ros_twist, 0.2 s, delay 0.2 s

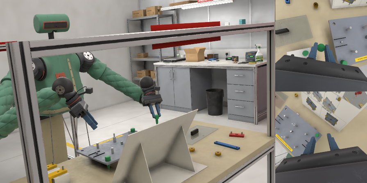R 774 -399 246, 41 36 -84, 66 -75 0, 40. L 745 130 145, 46 -30 -84, -54 -84 0, 24. Base. Camera 1702 -1302 616, -59 79 -18, 81 59 -8

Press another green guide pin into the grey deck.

right_twist: {linear: {x: -0.007, y: -0.102, z: 0.020}, angular: {x: -0.02, y: -0.02, z: -0.23}}
right_gripper: {position: 0.040}
left_twist: {linear: {x: 0.132, y: -0.183, z: -0.011}, angular: {x: 0.01, y: 0.03, z: 0.35}}
left_gripper: {position: 0.000}
cmd_vel: {linear: {x: 0.000, y: 0.000}, angular: {z: 0.00}}
